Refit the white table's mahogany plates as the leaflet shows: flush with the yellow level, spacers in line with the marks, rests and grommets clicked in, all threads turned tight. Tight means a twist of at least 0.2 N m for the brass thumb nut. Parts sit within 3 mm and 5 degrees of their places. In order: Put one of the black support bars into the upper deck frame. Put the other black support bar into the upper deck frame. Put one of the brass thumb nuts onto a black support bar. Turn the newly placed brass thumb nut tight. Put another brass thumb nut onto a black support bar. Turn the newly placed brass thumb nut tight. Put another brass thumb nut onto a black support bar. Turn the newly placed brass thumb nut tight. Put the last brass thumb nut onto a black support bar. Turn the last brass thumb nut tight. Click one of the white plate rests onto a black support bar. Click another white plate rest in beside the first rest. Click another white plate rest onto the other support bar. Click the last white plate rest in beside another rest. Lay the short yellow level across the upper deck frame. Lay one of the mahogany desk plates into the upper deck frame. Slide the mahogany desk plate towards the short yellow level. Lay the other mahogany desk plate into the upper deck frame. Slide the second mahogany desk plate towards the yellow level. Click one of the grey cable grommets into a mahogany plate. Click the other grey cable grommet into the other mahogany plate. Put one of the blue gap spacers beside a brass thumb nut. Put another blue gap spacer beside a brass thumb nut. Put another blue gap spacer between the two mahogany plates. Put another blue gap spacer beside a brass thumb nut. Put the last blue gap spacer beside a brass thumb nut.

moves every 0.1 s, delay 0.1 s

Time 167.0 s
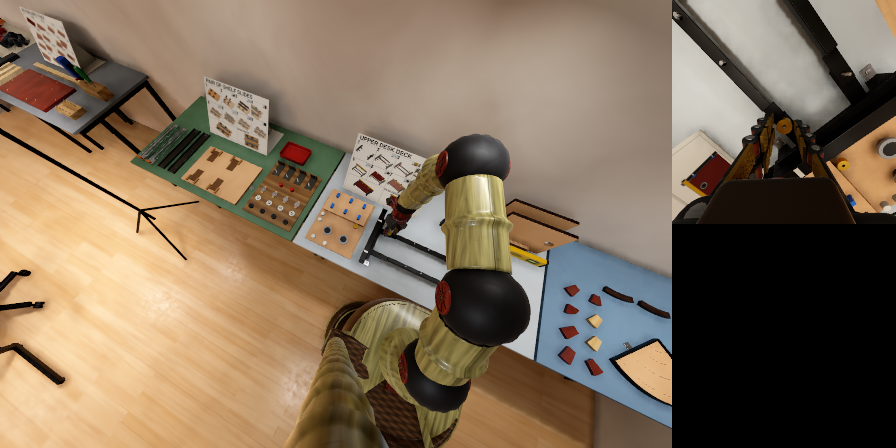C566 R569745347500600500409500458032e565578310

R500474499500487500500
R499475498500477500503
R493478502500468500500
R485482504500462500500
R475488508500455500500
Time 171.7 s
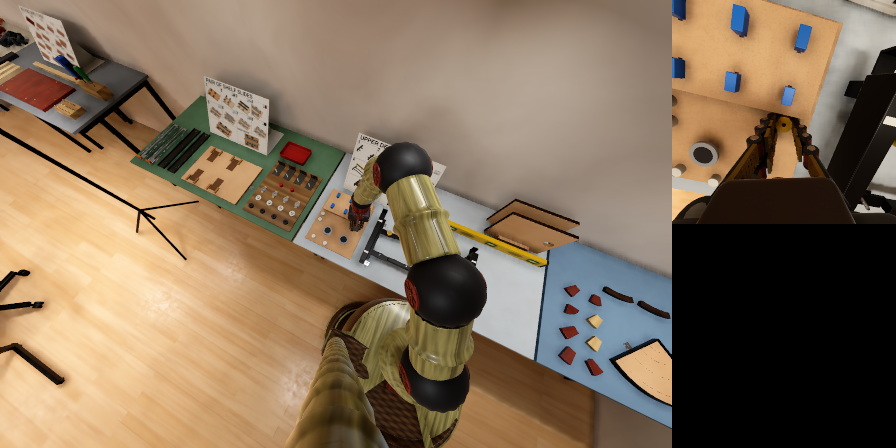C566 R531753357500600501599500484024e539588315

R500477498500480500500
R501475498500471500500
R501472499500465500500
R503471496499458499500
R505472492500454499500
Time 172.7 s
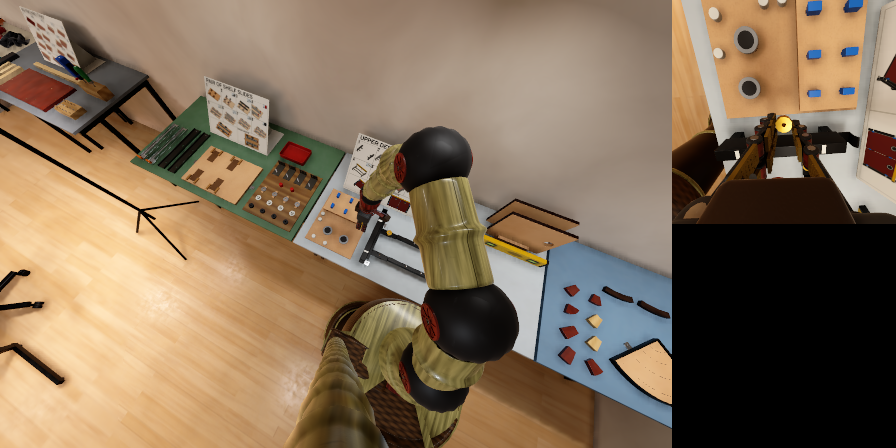C566 R538732348500600500538500592024e544568304

R525498465500449500500
R525499464499449499500
R525499465500449499500
R524499467500450499500
R522501469500453499500
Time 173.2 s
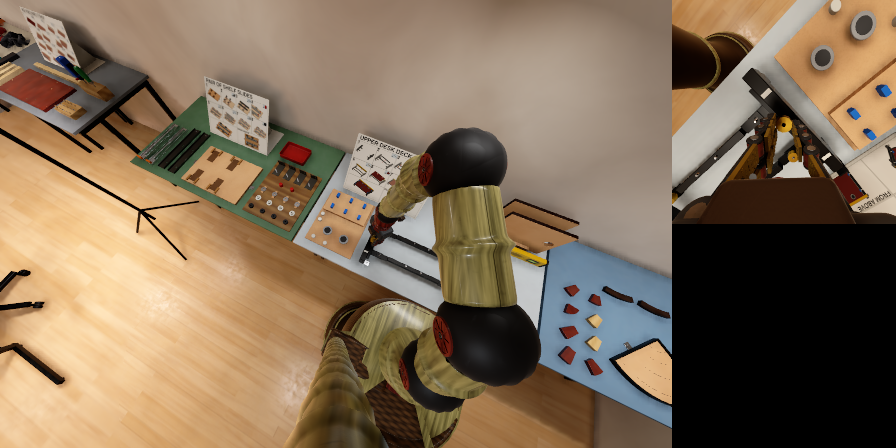C566 R550732331500600501452499588024e551563299

R518503475500457499500
R513507480499462499500
R507510490500469499500
R503513494500476500500
R501513497500484500500
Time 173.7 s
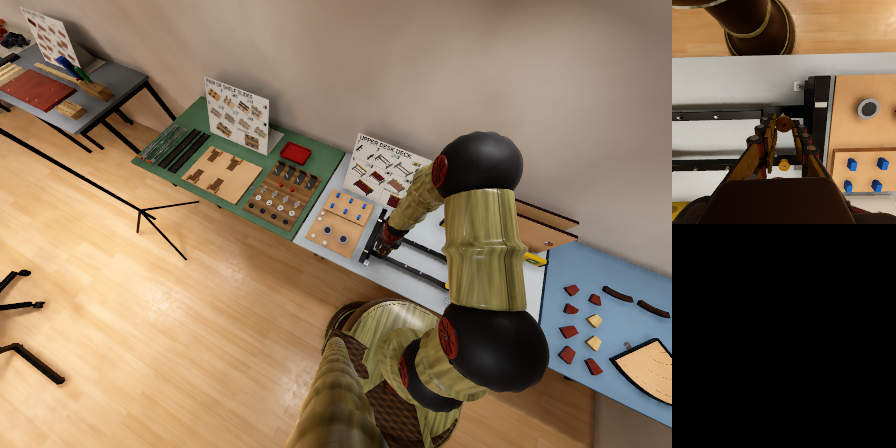C566 R557736322500600500408500539024e556564298

R501510499500490500500
R501505499
hold
hold
hold
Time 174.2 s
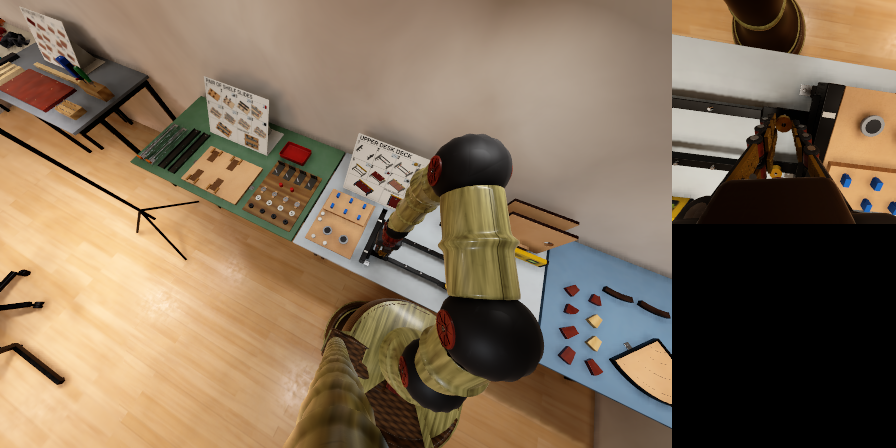C566 R557740322500600500404500527024e557568301

hold
hold
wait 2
R500504499
R499510499
R499513499
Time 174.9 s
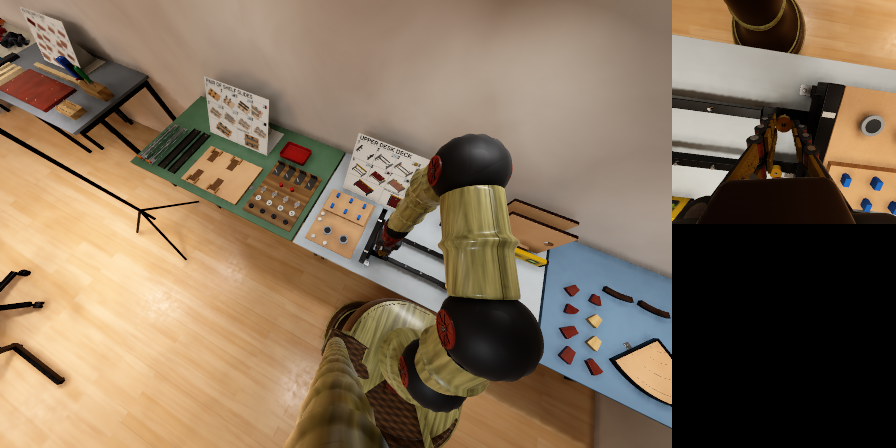C566 R557741322500600500404500527024e557569301

R500512499
hold
R500501499
hold
hold
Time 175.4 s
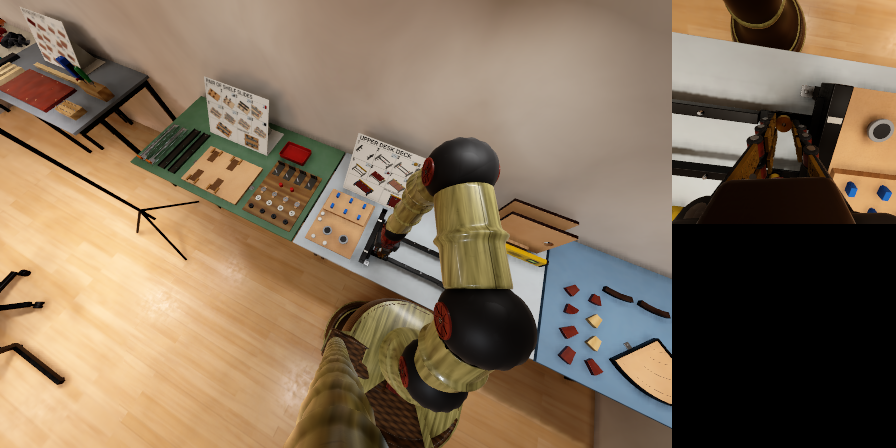C566 R557746322500600500404500527023e556573304

R500500499500500500510
R500500499500500500509
hold
hold
hold
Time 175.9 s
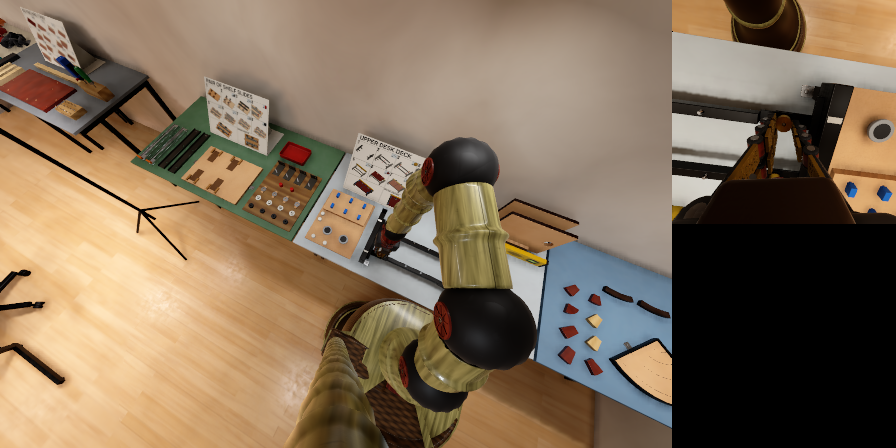C566 R557746322500600500404500527023e556573305

hold
hold
hold
R500498497
R499498494
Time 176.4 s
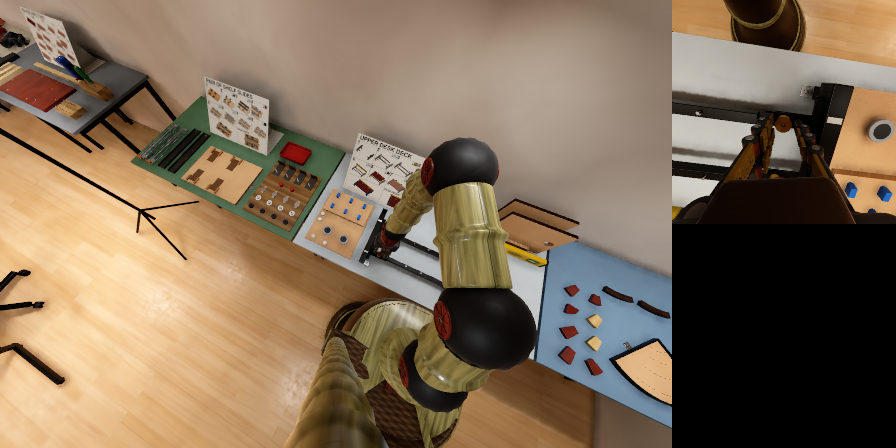C566 R557746322500600500404500527032e556574304

R499498493
hold
hold
R501499499501500500468
hold
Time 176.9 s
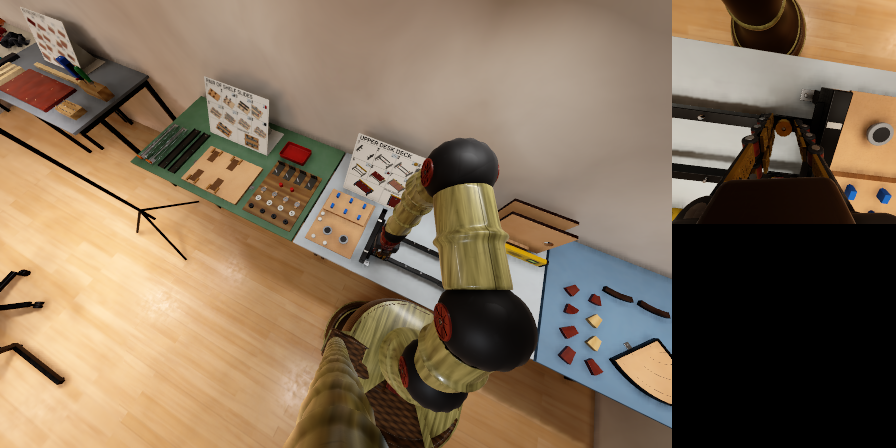C566 R556746321500600500404500527032e556573304

R500498498500500500500
R500498499
hold
hold
hold
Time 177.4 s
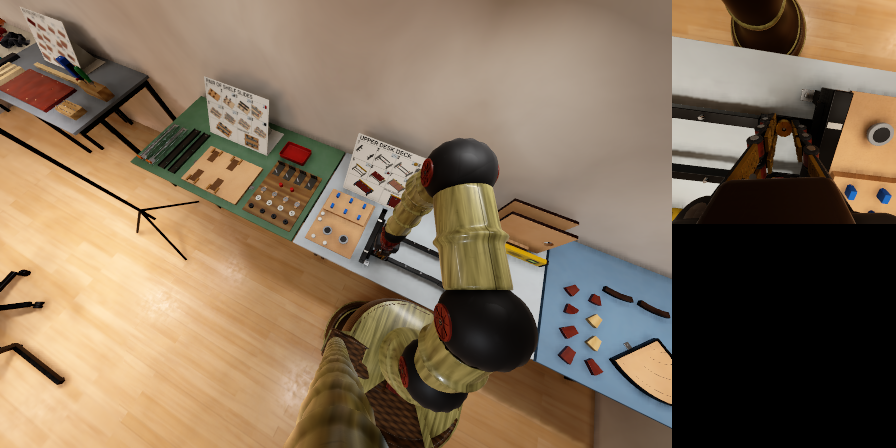C566 R556746320500600500404500527023e556573304

hold
hold
hold
R500499499500524500500
R500499499500549500500e500501501
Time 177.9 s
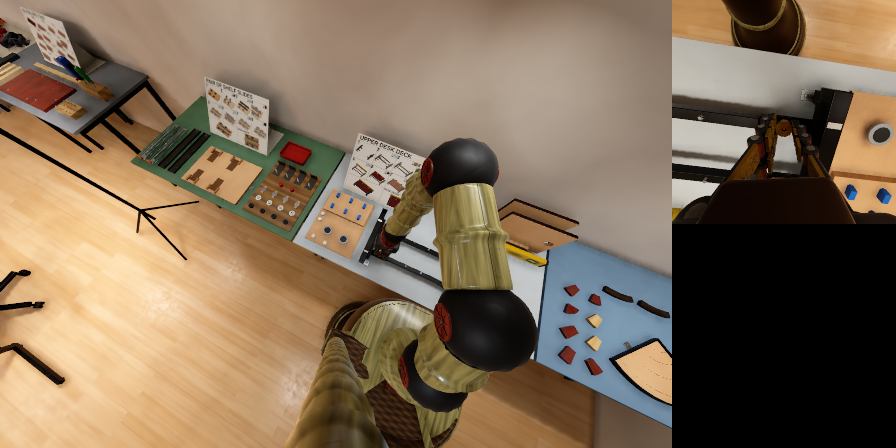C566 R556746320500600500404500529023e556573304

R500499499501562500500
R500498499501562500500
R501498499500558501500
R500498499500553501500
R500498499500552500500
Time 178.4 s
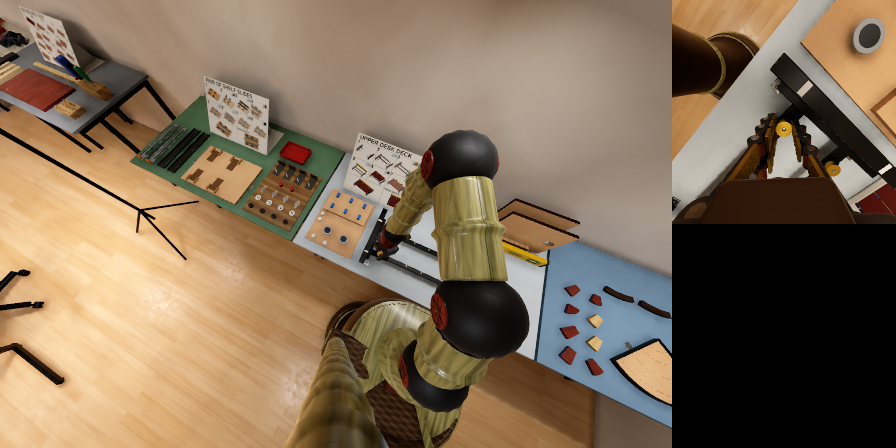C566 R556745320500600500476500597023e556572307

R501498499500554500500
R501498499500557501500
R501498499501559501500
R501498499501561501500
R501498499500562501500
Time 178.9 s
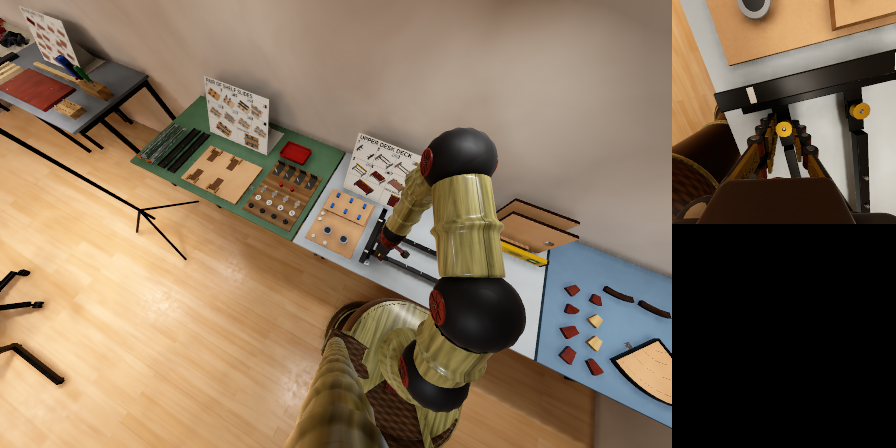C566 R556745320500600500568500573023e556572308

R501498498500563501500
R500498498500563500500
R500498498501562500500
R500498498501562501500
R500498498501562501500
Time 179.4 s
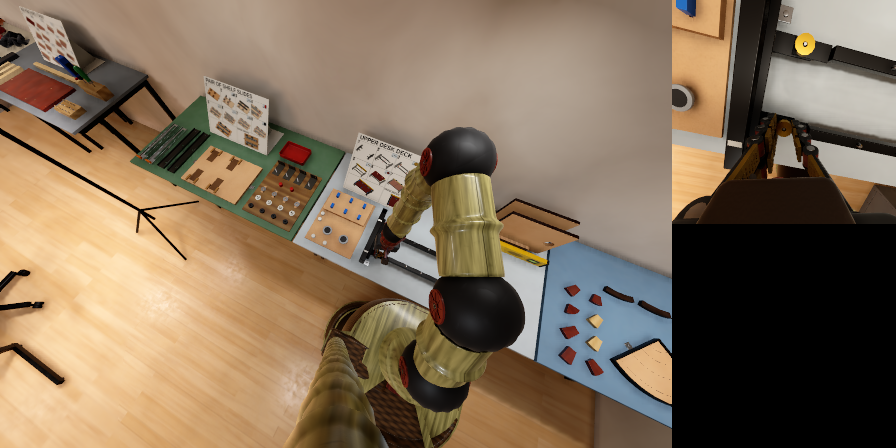C566 R556746320500600500596500471023e556572308

R500498498500562501500
R500498498500562501500
R500498498501562501500
R500498498501562501500
R500498499501562501500
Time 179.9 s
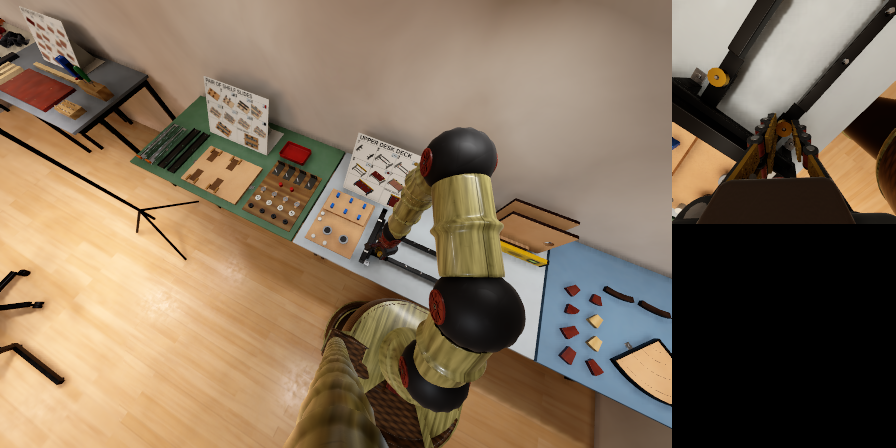C566 R556746320500600500516500401023e556572308

R500498499501562501500
R500498499501562500500
R500498499501562500510
R500498499501562500500
R500498499501553500500
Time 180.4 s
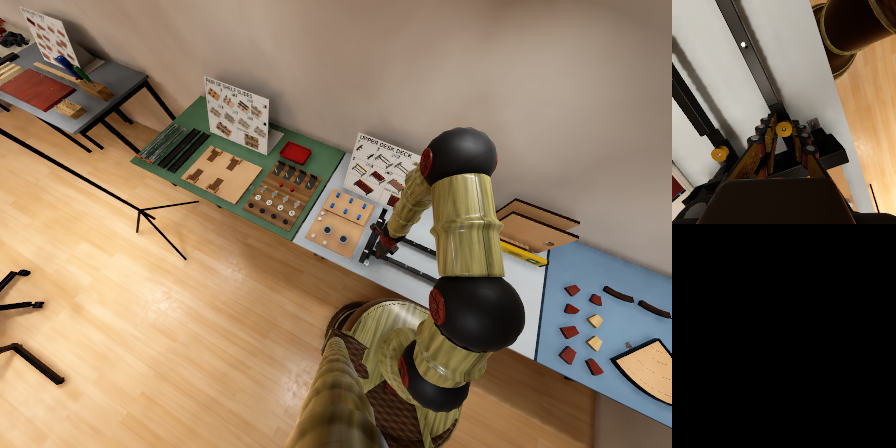C566 R556746320500600500419500441023e556572308

R500498499501530500500
R500498499501510500500
hold
hold
hold
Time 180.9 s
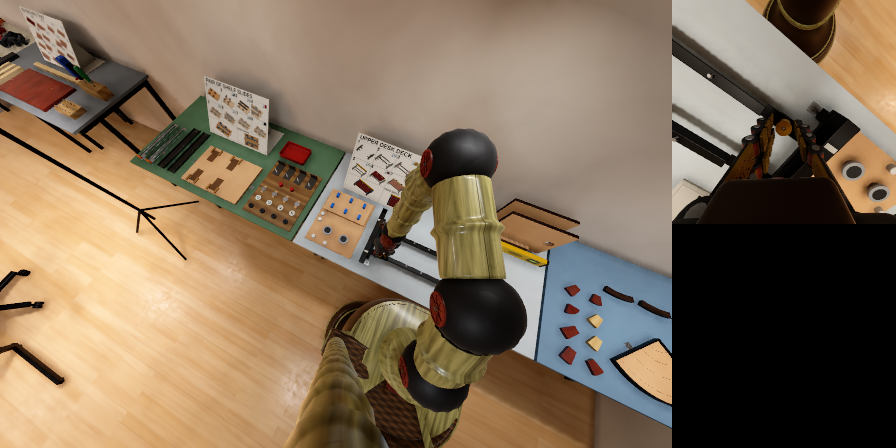C566 R556745321500600500403500476033e556572308

hold
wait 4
R500498498500475500500
R500498498500450500500
R501498498500438500500
R501498498500437500500
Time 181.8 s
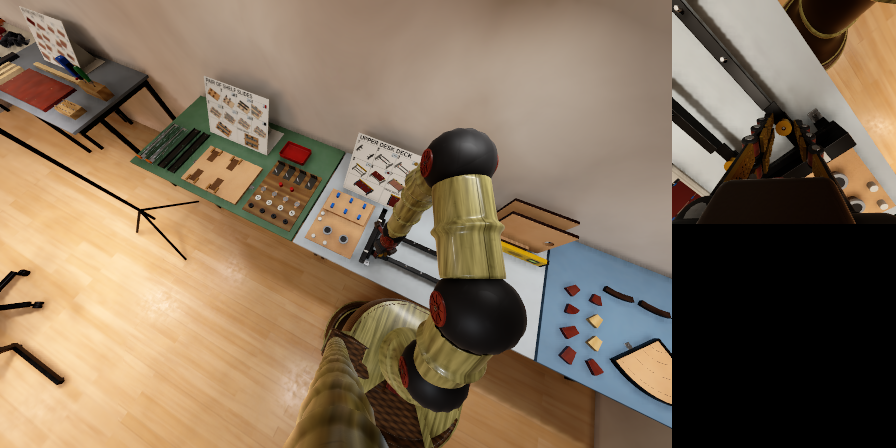C566 R556745320500600500416500445033e556572308

R501498498500437500500
R500499498500437499500
R500500497500437499500
R500499497500437500500
R501499498500438500500
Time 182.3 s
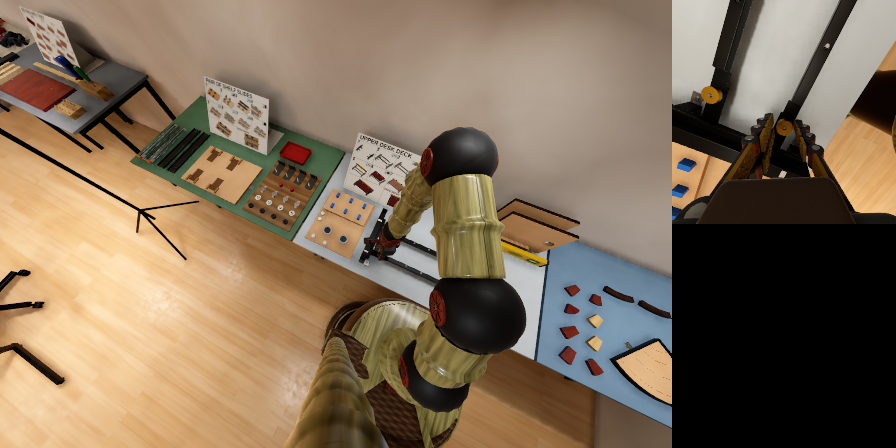C566 R556745320500600500513500401033e556572308

R501499499500438500500
R501499498500437499500
R500499498500437499500
R500499498500437500500
R500499498500438500500
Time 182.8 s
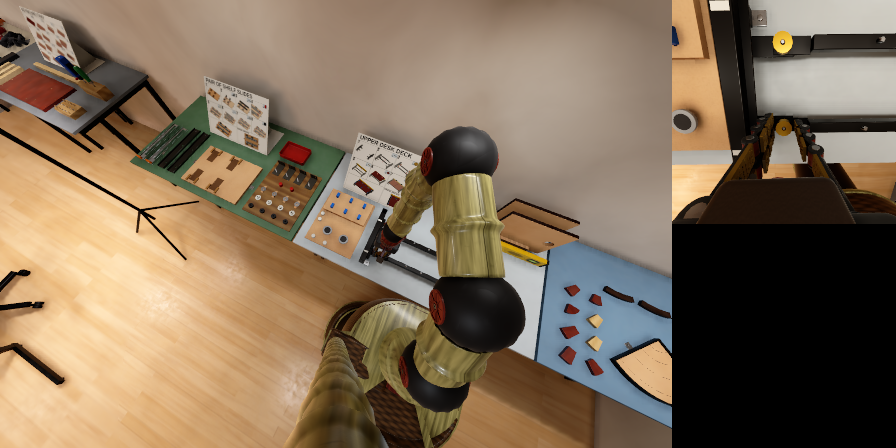C566 R556745320500600500595500469033e556572308

R501499498500438500500
R500499497500437500500
R500499498500437500500
R500499499501439499500
R500499498501445500500
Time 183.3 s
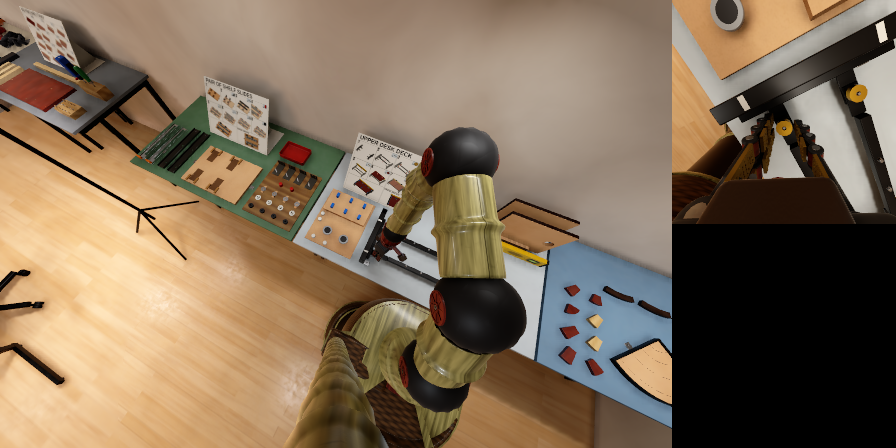C566 R556745320500600500569500572033e556572308

R500499497500451500500
R501498499500452500500
R501498499500447500500
R501498499500441500500
R500499499501438499500
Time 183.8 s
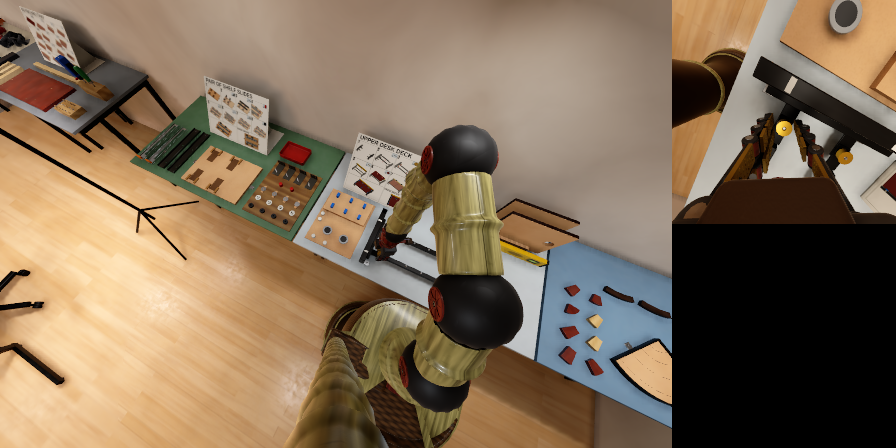C566 R556745320500600500482500598033e556572309

R500499498501438499467
R500498498500438499500
R500498498500445500500
R500499499500467500500
R501499499500488500500
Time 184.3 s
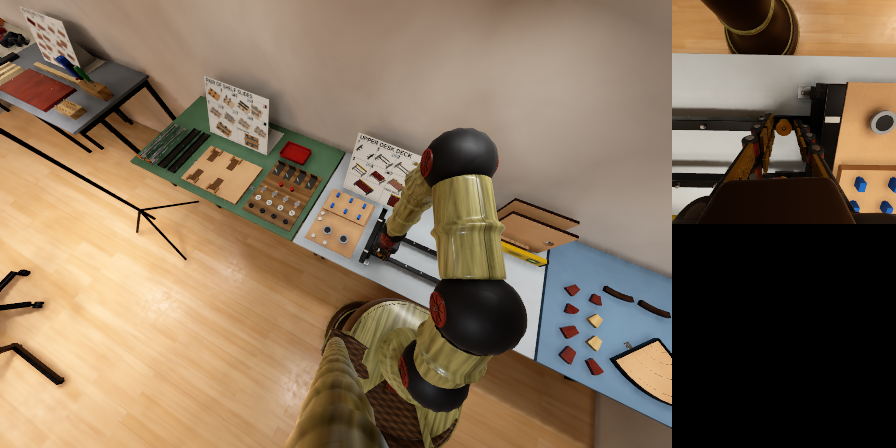C566 R556745321501600500408500539033e556572308

hold
hold
hold
hold
R500499498500525500500
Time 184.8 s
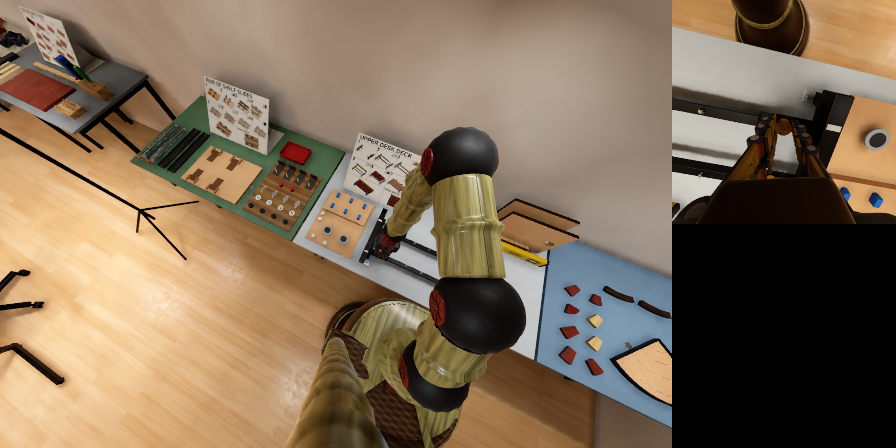C566 R556745320500600500402500520023e556572308

R500499498500550500500
R500499498501563500500
R500499498501563501500
R500499498500563501500
R500499498500561501500
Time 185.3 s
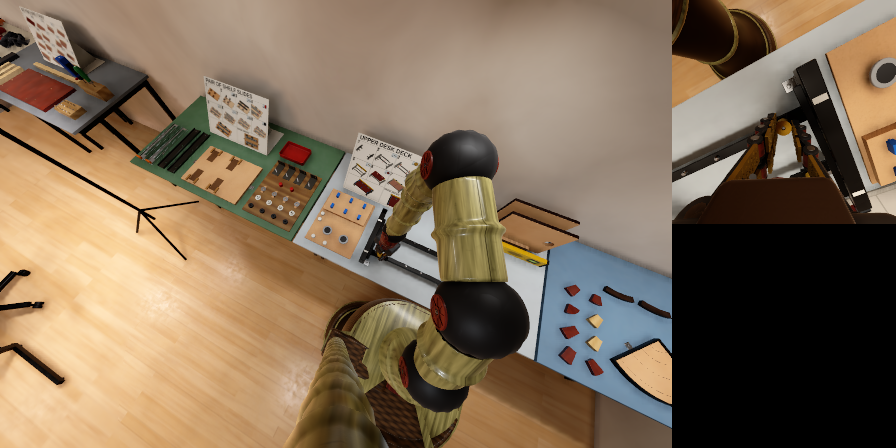C566 R556745321500600500445500583023e556572307

R500499498501551500500
R500498498501540500500
R500499497501533500500
R500499498500534500500
R500498498500543500500
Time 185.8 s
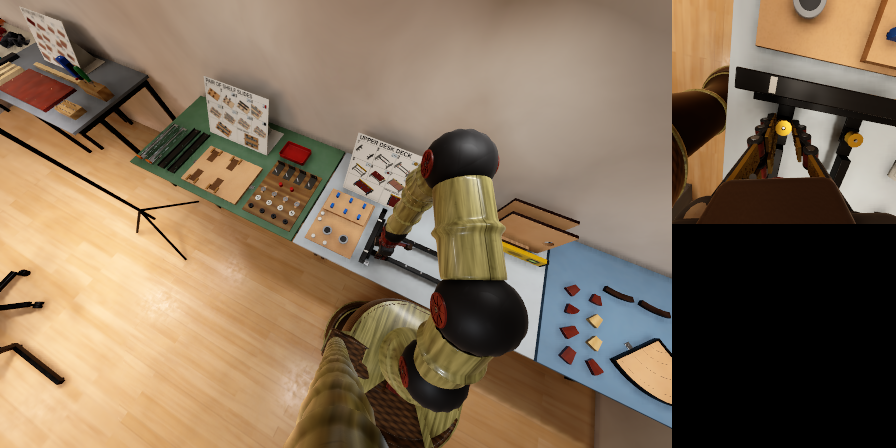C566 R556745321500600500527500596023e556572308

R500498498500554500500
R499498498500560500500
R499498498500562501500
R499498498501562501500
R499498498501563501500
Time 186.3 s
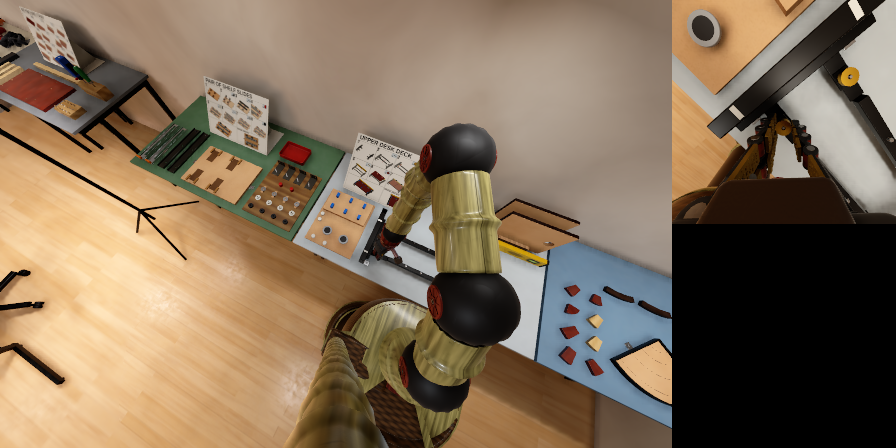C566 R556745320500600500594500535023e556572309

R500498499500563501500
R500498499500563501500
R500498499501562501500
R500498499501562501500
R500498499501563501500
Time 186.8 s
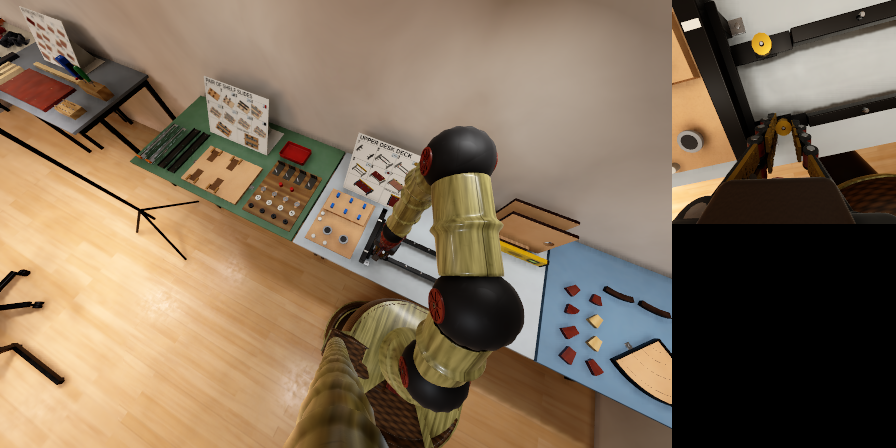C566 R556745320501600500579499439023e556572308

R500498499501563501500
R500498499501563501500
R500498499501563501500
R501498499501563501500
R501498499501563501510
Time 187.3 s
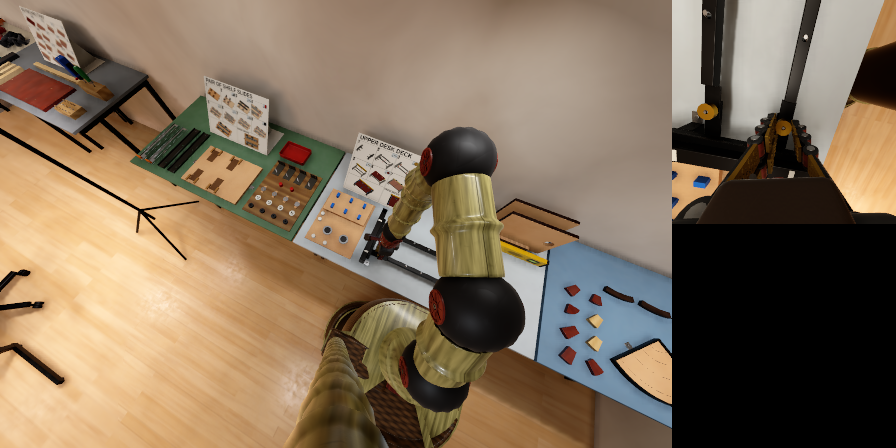C566 R556745320500600500469500405023e556572308

R501498498501563500500
R501498498500558500500
R501498498500537500500
R501498498500515500500
hold
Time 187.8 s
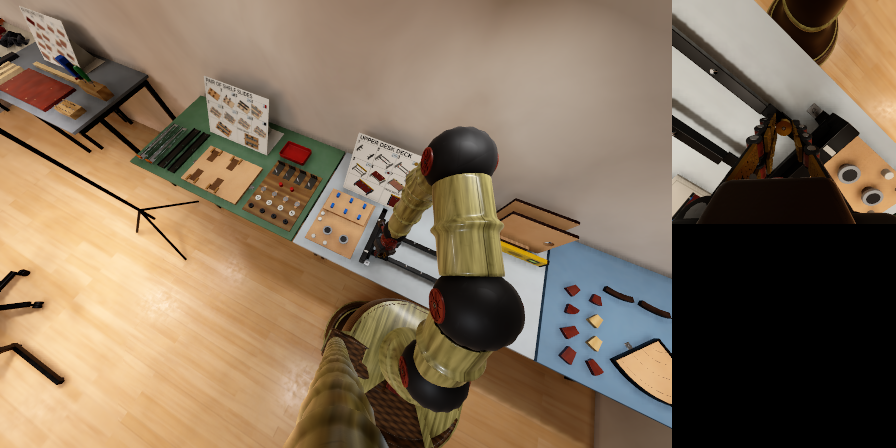C566 R556745320500600500404500474027e556572308

hold
hold
hold
R500499498501475500500
R500498498501450500500
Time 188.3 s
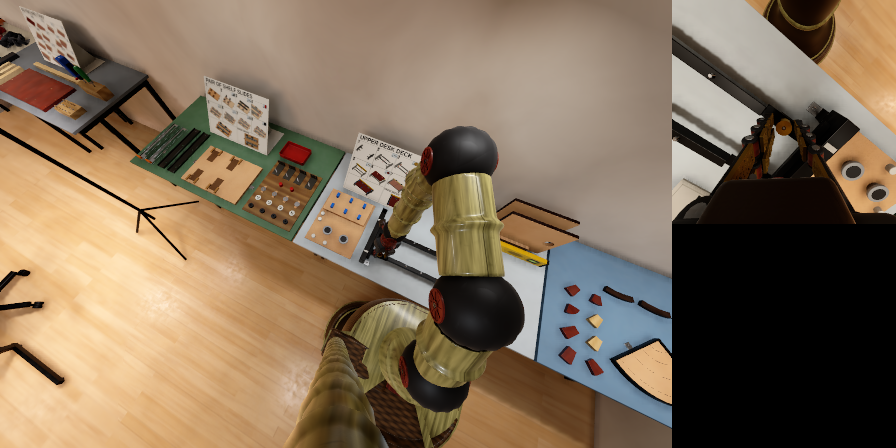C566 R556745320500600500404500474033e556572309

R501498498500437500500
R501499498500437499500
R501500499500437499500
R500499498500437500500
R500498498500437500500
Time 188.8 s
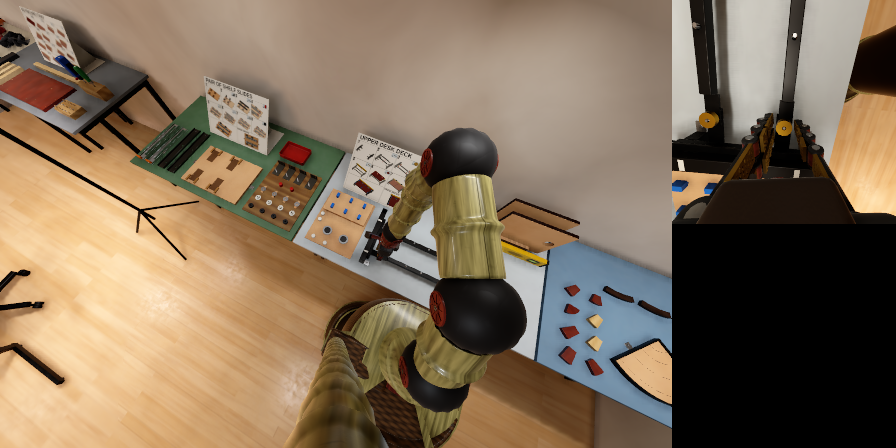C566 R556745320500600500480500402033e556572308

R500499497500438500500
R500499497500438499500
R501499498500437499500
R501499498500437500500
R501499498500437500500
